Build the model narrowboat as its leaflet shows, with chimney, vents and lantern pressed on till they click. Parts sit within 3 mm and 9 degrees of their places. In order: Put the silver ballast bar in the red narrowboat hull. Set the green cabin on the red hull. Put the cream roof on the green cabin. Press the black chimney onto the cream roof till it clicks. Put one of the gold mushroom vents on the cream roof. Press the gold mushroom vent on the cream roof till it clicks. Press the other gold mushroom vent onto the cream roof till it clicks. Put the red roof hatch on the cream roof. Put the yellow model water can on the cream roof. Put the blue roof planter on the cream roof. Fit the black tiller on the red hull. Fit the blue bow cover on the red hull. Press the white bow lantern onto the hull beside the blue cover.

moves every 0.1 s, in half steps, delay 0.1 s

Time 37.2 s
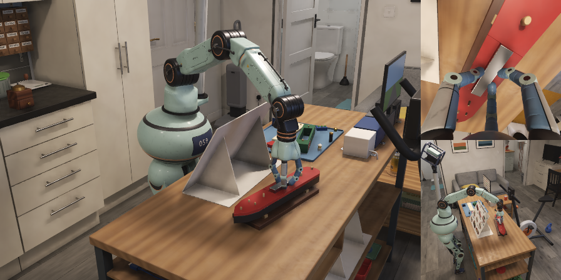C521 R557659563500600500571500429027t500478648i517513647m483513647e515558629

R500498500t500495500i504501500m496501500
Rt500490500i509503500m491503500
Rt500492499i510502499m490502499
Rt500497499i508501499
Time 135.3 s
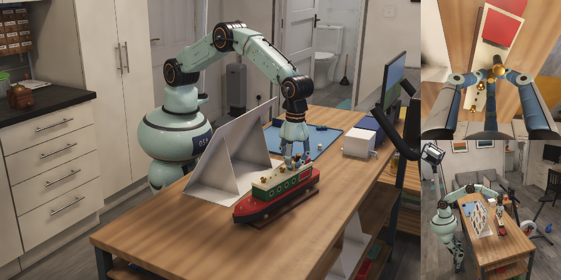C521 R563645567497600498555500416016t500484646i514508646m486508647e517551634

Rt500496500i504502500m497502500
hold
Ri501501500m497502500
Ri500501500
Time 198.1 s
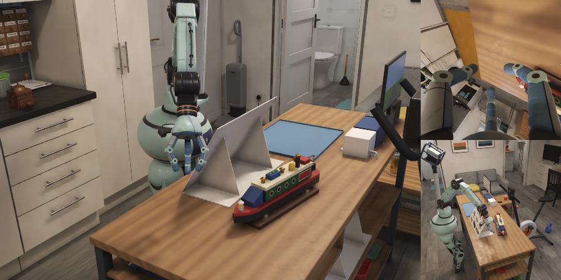C521 R481629531500583444585529544055t500465647i531517647m470518647e478527637

done
